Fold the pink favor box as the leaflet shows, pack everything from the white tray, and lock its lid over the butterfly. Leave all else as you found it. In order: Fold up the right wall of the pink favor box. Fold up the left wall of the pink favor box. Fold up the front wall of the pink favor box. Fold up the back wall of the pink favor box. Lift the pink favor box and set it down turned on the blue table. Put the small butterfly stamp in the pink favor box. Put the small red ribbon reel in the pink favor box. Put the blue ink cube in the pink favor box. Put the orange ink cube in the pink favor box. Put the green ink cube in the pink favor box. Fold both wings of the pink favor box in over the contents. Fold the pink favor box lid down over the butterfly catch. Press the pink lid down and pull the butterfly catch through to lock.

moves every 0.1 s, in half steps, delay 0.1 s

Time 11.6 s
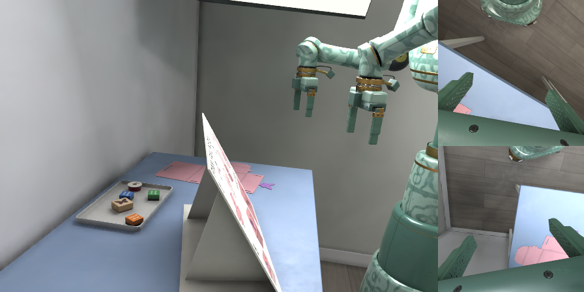C517 R579567588500600500515500401110e651513579 L601565501500600500515500401110e625477441

hold
R500504500 L500504500
R500514500e500516500 L500514500e508526497
R500530500e500534500 L502530500e512548495
R502544500e500544500 L502544500e512560495
R502552500e500544498 L500552500e512564501
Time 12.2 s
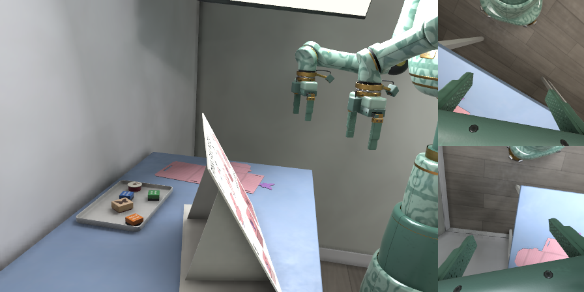C517 R579572588500600500515500401110e651517579 L602570501501600500515500401110e627482441

R502552500e500544498 L500552498e512562501
R500544500e500542498 L500544500e508554499
R500540500e500542500 L500540500e504550498
R500540500e500542500 L502542500e504550498
R502540500e500542500 L502540500e504550498
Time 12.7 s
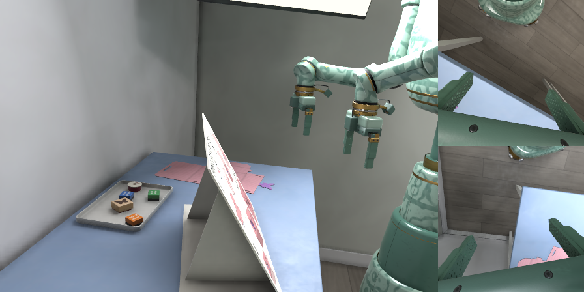C517 R579584588500600500515500401110e651528579 L602583501501600500515500401110e629497441

R500538500e500542500 L500538502e506550499
R500540500e500542500 L500540500e506552499
R500540500e500542500 L500540500e506554499
R500530500e500544502 L500530500e505550494
R500516500e500532504 L502516500e507538495
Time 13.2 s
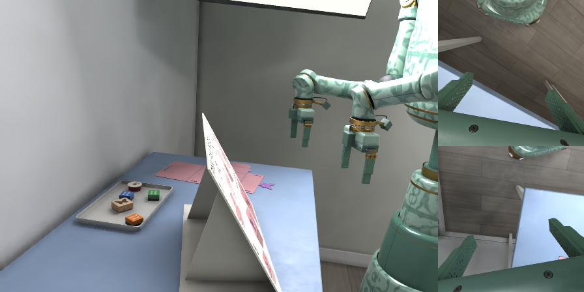C517 R579594588500600500515500401110e651539579 L601593501500600500515500401110e631511440

hold
L500500500
hold
hold
hold
hold
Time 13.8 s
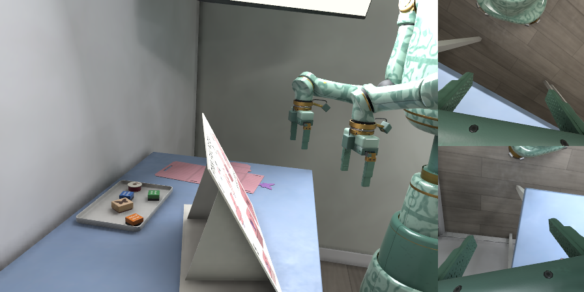C517 R579596588500600500515500401110e651543579 L601595501500600500515500401110e632516440

R499502506504496500500
R495504516510492503500
R490506525518486506500
R485508533526480506500
R480506540531474509500
R472504546537468509500
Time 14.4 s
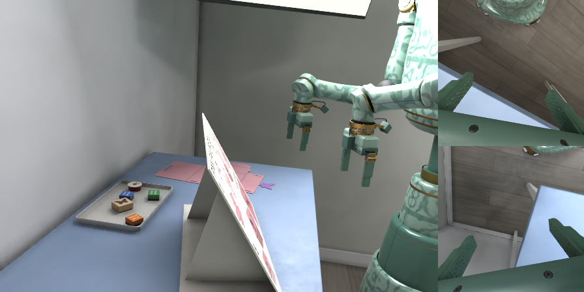C517 R577598593496599512525513404110e651544580 L602595501500600500515500401110e632516440

R465500551543462512500
R455492550549454512500e505502509
R446484543555446513500e507502507
R437476533559438513500e507502511
R430470518563430514500e509502515
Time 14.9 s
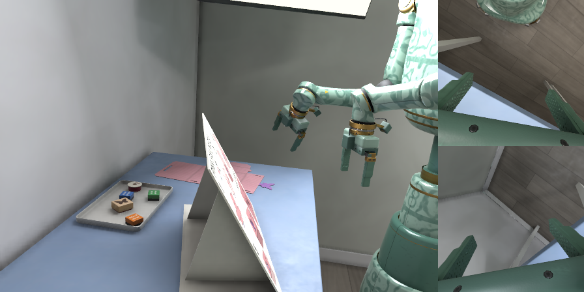C517 R566596605476585546553551433110e652544583 L602595501500600500515500401110e632516440

R424466497565424512500e509502517
R422466469567416510500e508504519
R425470439570408508500e510504521
R432474404572402506500e508502521
R436472366576392507500e498498522
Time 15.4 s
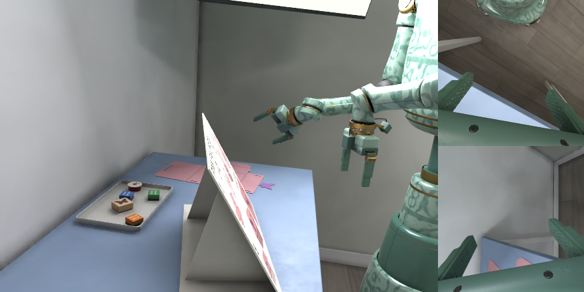C517 R546588601431549553566573520110e653545587 L602595501500600500515500401110e632516440

R436460322588380508500e480494524
R439438282609370516500e453490528
R453422257632364532500
R487428260644362549500
R527460290651364562500
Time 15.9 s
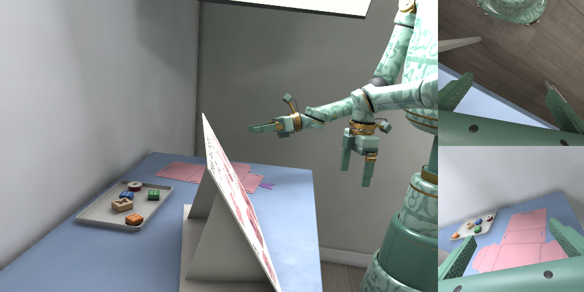C517 R531577559403521493497521598110e644542593 L602595501500600500515500401110e632516440

R561502339648370571500
R578538396642374577500e416450541
R580562453632374576500e425448535
R574572499618376571500e433448528
R563572540605382564500e438446523
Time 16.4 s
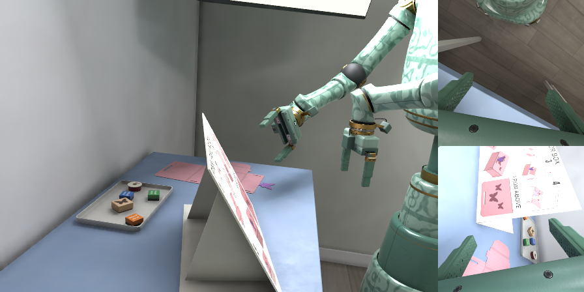C517 R543578515450542424463410475110e623531601 L601595501500600500515500401110e632516440

R548564569594386553500e444446519
R534552591585392542500e449448513
R521540606575400533500e455450512
R508526615568410524500e461452511
R502516617561418515500e467456509
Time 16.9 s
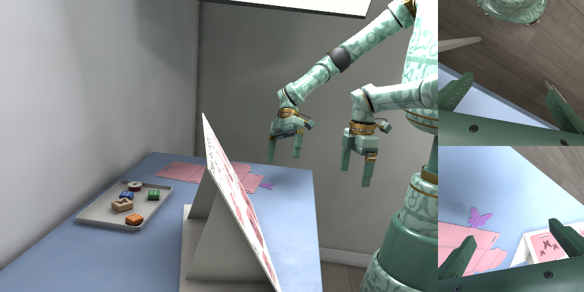C517 R555594533488586450558465427110e610518606 L601595501500600500515500401110e632516440

R496504610553428509500e471460505
R491496602546440504500e477466506
R490492587538452501500e482472504
R494492570530464499500e486478503
R494490550522474500500
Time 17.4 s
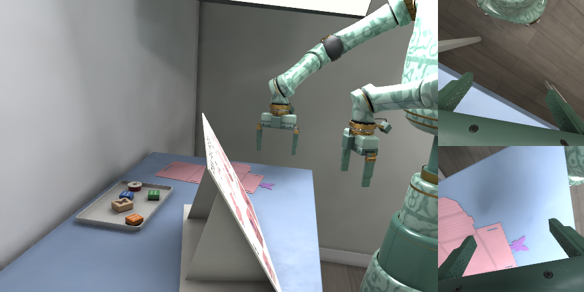C517 R554596561499599489594498467110e603509609 L602595501500600500515500401110e632516440

R496492528512486499500
R499496510506494499500
hold
R500500500500500500500
hold
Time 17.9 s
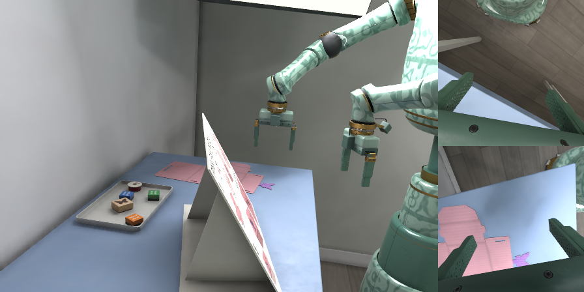C517 R553595568500600500598500479110e602507609 L601595501500600500515500401110e632516440

hold
R502498500
Re497502506 Le498504498
Re497506510 L500498500e497508494
Re495510514 Le495512491
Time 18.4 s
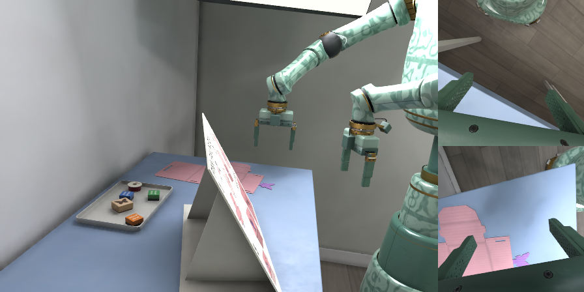C517 R553595568500600500598500479110e602507610 L601595501500600500515500401110e631516439

R500496498e495510516 Le493514491
Re495514516 L502498500e491516491
R500498500e494516518 Le489518489
Re492518519 Le489520489
Re492520519 Le487522489
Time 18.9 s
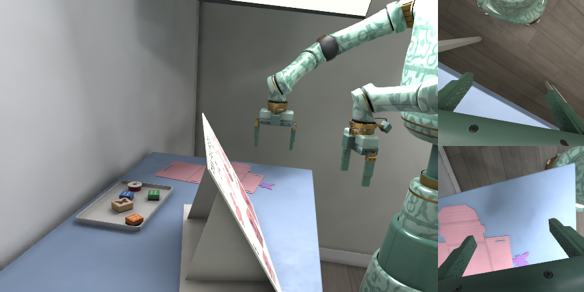C517 R553595568500600500598500479110e601510614 L601595501500600500515500401110e629520437

Re492520519 Le485522489
Re492522519 Le485522491
Re492522517 Le485522491
Re492520517 Le483522490
Re491522515 Le483522490
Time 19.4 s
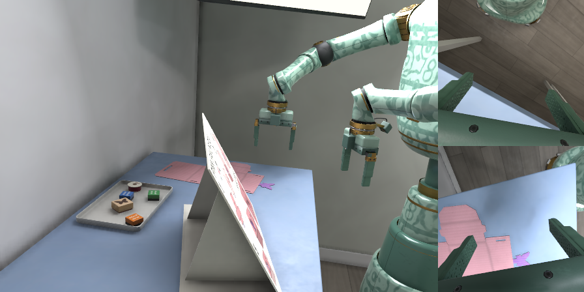C517 R553595568500600500598500479110e599516619 L601595501500600500515500401110e626526434

Re491522515 Le481520492
Re491522513 Le481520492
Re491522513 Le482518494
Re493518509 L502500500e484516495
R500500498e493514507 Le486512497
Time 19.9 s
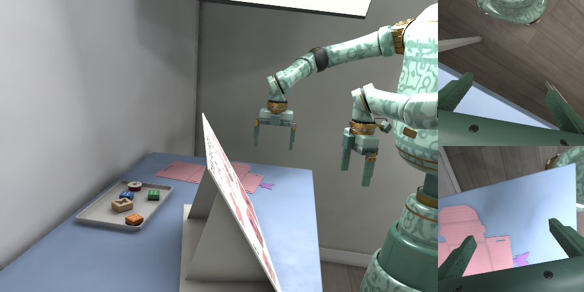C517 R553595568500600500598500479110e596522623 L601595501500600500515500401110e621532431

Re495512506 L502502500e488510497
Le492508499
R502502500 L500502500
R502502500e498504502 Le496504500
hold
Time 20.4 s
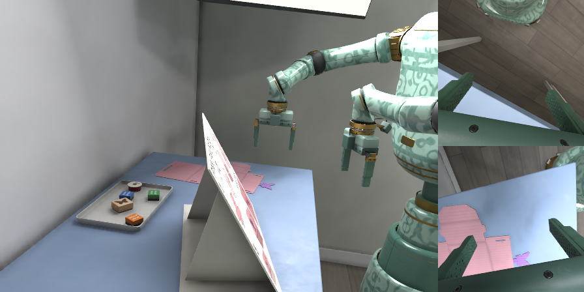C517 R553595568500600500598500479110e595524624 L601595501500600500515500401110e619534431

R500500500
hold
L502500500
hold
B501500499
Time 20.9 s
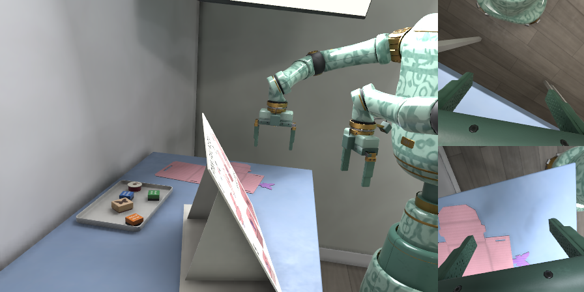C517 R553595568500600500598500479110e595525625 L601595501500600500515500401110e618534431

B504499498
B508498496
B513498494
B516497492
B519496490
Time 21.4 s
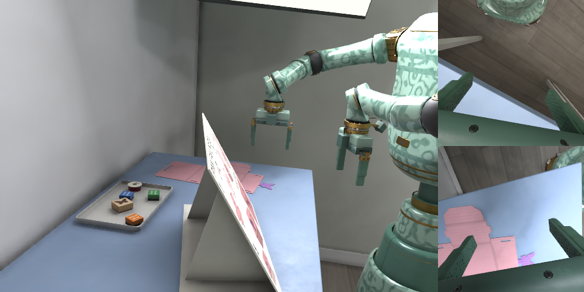C517 R549595570500600500598500478110e593525626 L597595502500600500514500401110e614534432

B522496489
B524495488
B526495487
B527495486
B526495486
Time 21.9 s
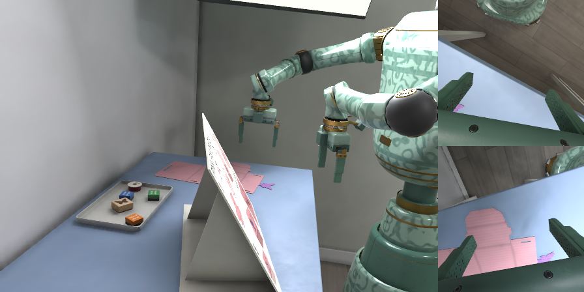C517 R539595576500600500596500474110e585525630 L583595507500600500510500400110e598534435

B525495487
B524495488
B522496489
B518496491
B515497493
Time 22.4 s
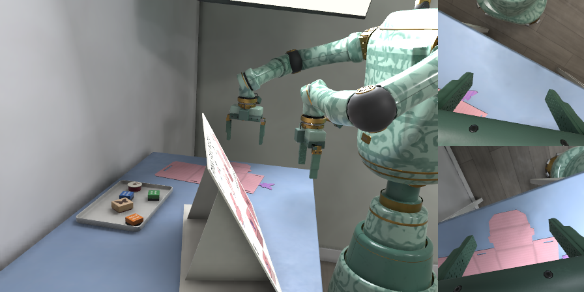C517 R529595583500600500595500470110e576525635 L570595511500600500505500400110e580534440

B512498494
B507499496
hold
hold
hold
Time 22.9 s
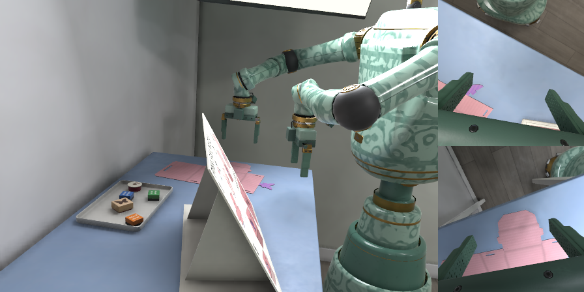C517 R524595586500600500595500468110e573525637 L565595514500600500504500400110e573534442

hold
hold
R499508478
R499522460
R499544462
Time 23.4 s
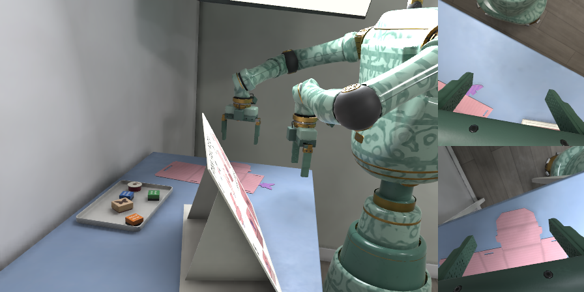C517 R524596583500600500595500468110e572525636 L565595514500600500504500400110e573534442

R499560478
R502562490
R502552498
R502530500
hold
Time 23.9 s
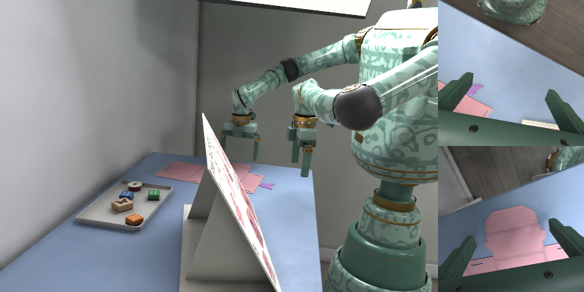C517 R524610578501600500595499468110e571533629 L565595514500600500504500400110e573534442

R500500500
hold
R500502500
R500520500
R500536500500500502500
R500538500
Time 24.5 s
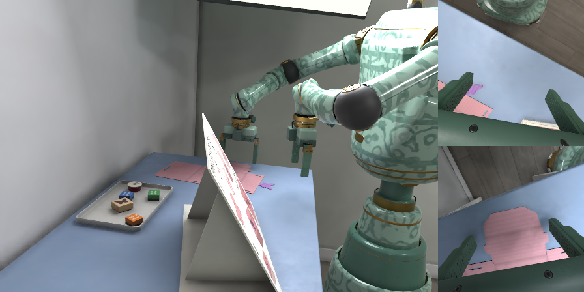C517 R524613578500600500595500468110e571535628 L565595514500600500504500400110e573534442

R500528500
R500516500
hold
hold
R500506500 L488508510504522504460
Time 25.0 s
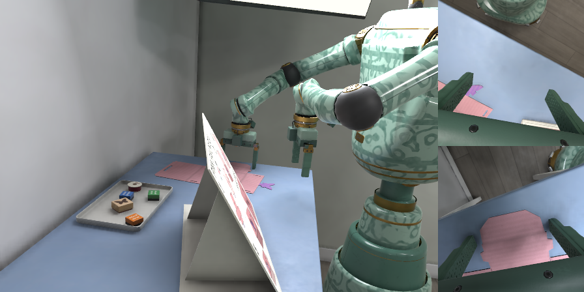C517 R524617578500600500595500468110e572537626 L565595514500600500504500400110e573534442

R500502500502500500494 L479514519508544508500
R500500500 L473518523510552508500
R500500500500500500491 L473518523510552510500
L477516525510552510500
R502500500 L477516525510552510500
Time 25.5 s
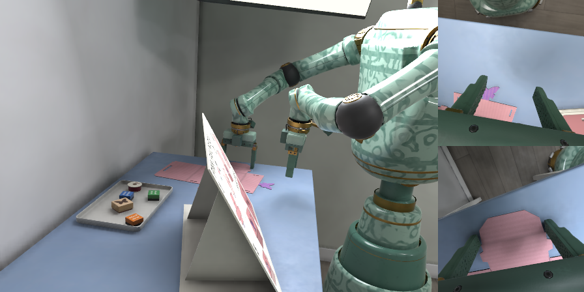C517 R524617578500600500595500468098e572537626 L559599519495600508464506407070e575539443

R512498502500498500500 L477518525510552510500
R524498503500496500500 L477518525510552510500
R536498507500494500500 L477516523510552510500
R542498507500492500500 L477516523510552510500
R546498507500490500500 L479516523510552510500
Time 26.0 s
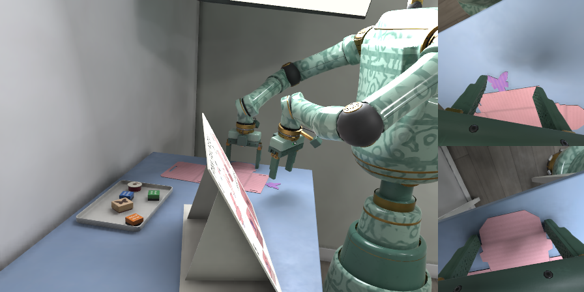C517 R529617579500600500596500471098e574537630 L553604525494598520425509435070e577544445

R548500507500490500500 L479516525510552510500
R550500507500490500500 L479516523510552510500
R548500507500490500500 L479518523510552510500
R546500507500492498500 L479516523510552510500
R544500505500492498500 L479516523510552510500
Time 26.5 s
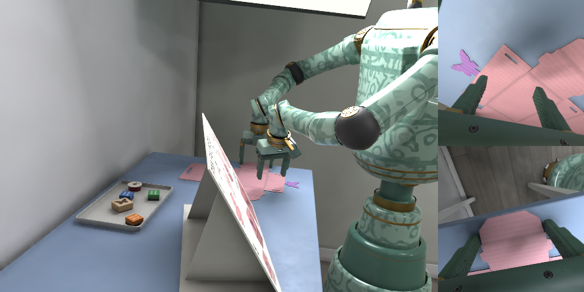C517 R542617581499600500598501480098e579537637 L547609531499595531403506478070e578547449

R538498505500492500500 L479516523510550510500
R530498503500494500500 L481516521510548510500
R518500501 L488508512508530506500
hold
L500500500500502502500
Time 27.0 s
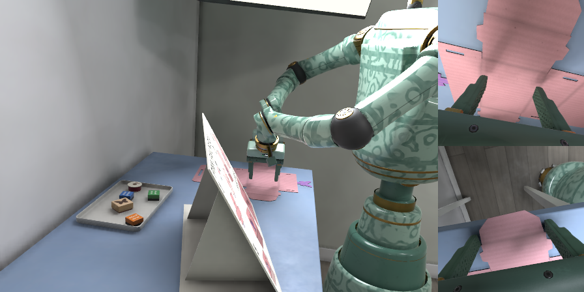C517 R549617582499600500599501485098e582537641 L543612536506593537401501515070e577549455

L502500500
L502502500
L502514496
L504528492
L504530492
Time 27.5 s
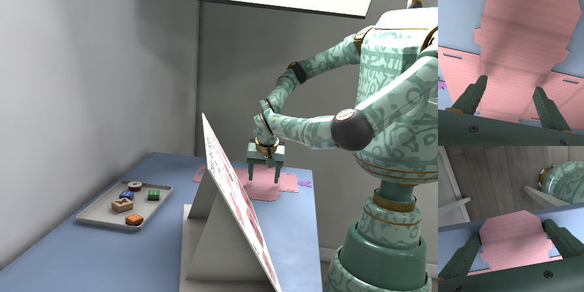C517 R549617582500600500599500485098e582537641 L543614535506593537401500516070e578549455

L502522494
R500496498 L500514498
R500492498
R500486498
R500480494
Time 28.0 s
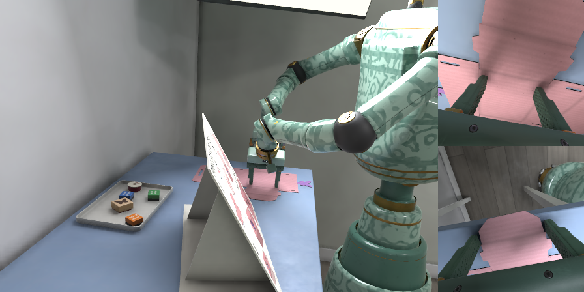C517 R550616582500600500599500484098e582536641 L543617535506592538401500516070e579551455

R498474490
R498470486
R497468478
R495468472
R495472466
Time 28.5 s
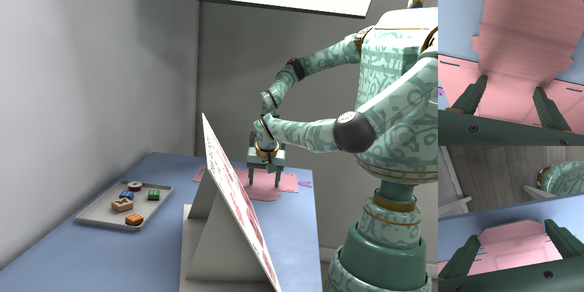C517 R549609579500600501599501484098e580533641 L543617535506593537401500516070e579551455

R493476460
R493484456
R493490454
R493498452
R493504452
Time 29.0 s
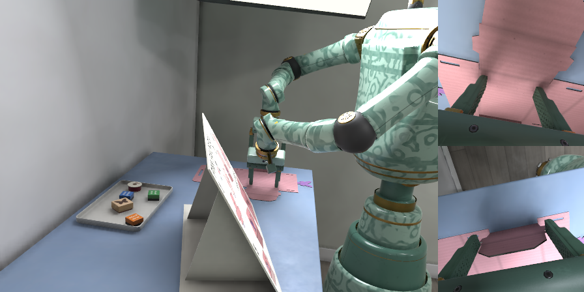C517 R548603570499600500599501484099e574532635 L543617535506593537401500516070e579551455

R493512456
R493518460
R495524464
R495528468
R495530474
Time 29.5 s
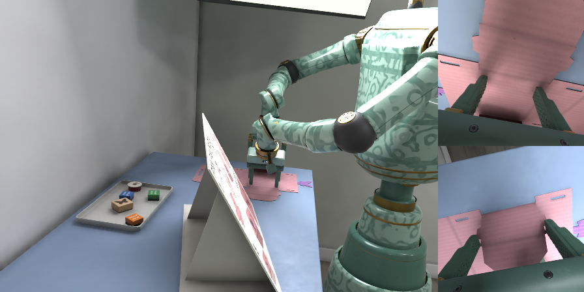C517 R546607558500600500599500484099e570535625 L543617535506592538401500516070e579551455

R497530478
R498528484
R498526488
R498520492
R500514496
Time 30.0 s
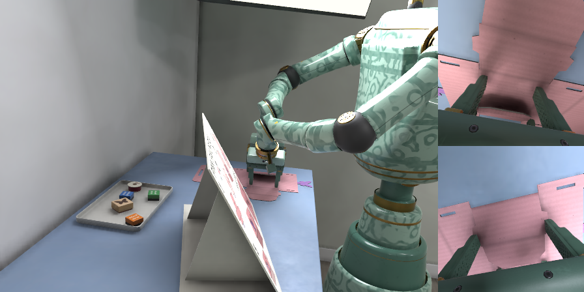C517 R545614553500600500599500485099e570540619 L543617535506592537401500516070e579551455

hold
R500504498
hold
hold
R500500498
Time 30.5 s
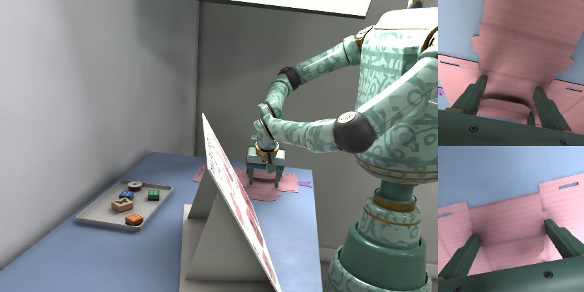C517 R545615553500600500599500485098e570541618 L543617535506593537401500516070e579551455

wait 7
R500494500
R500488502
R500478506
R502472512
R503468520
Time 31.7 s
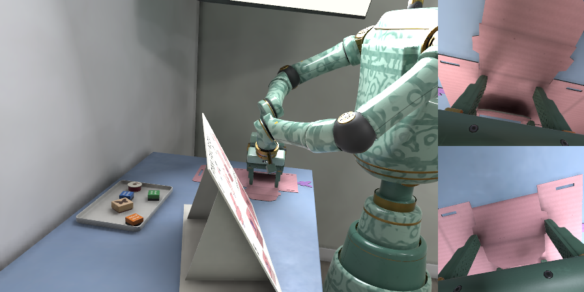C517 R545612554499600500599500485098e570539619 L543617535506592538401500516070e579551455

R503468526
R505474532
R505478536
R505484536
R505492532
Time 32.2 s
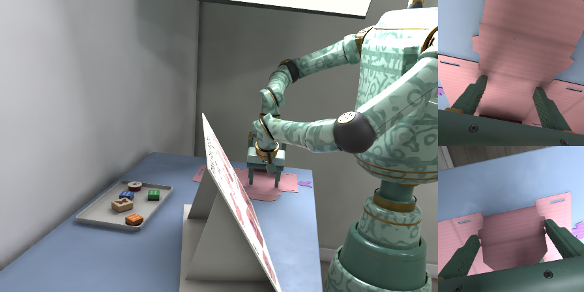C517 R547604561499600499599501485099e571534627 L543617535506592538401500516070e579551455

R503496524
R503500518
R500500512
R500502508
hold
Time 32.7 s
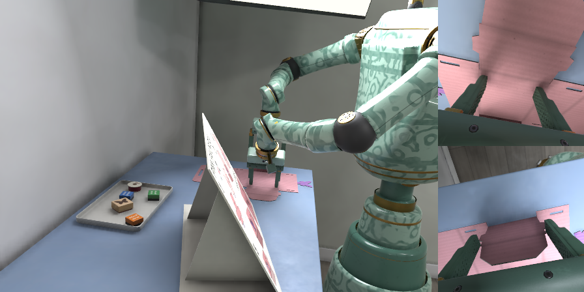C517 R547603566499600500599501485098e573532632 L543617535506592538401500516070e579551455

hold
hold
R500502502
R500502504500500500512
hold
hold
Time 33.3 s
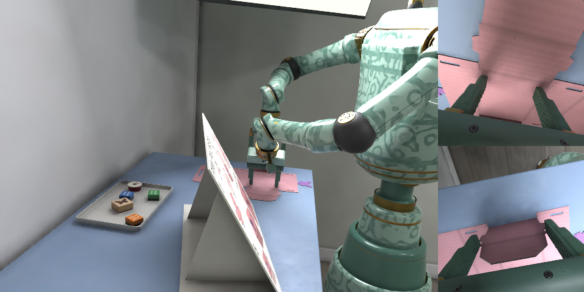C517 R548603567499600500599501485106e573532633 L543617535506592538401500516070e579551455

hold
R498500502 L500512496496500502500
R503500520 L500500490488498502500
R503500536 L497486482478498505500
R497500538496500498500 L495480468474500505500
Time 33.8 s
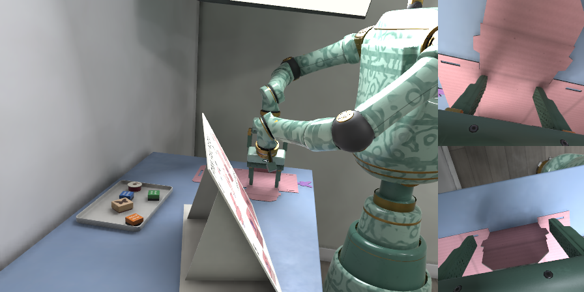C517 R548604570499600500599501485110e574532634 L543617533505594532401500515070e578550455

R483502533492500498460 L495482454472500505540
R453506527486502496460 L492488442470500505500
R425510520480502495460 L490488442470500505500
R402512515476502495460 L490490446474500503500
R398516505474502497460 L495492456478500503500
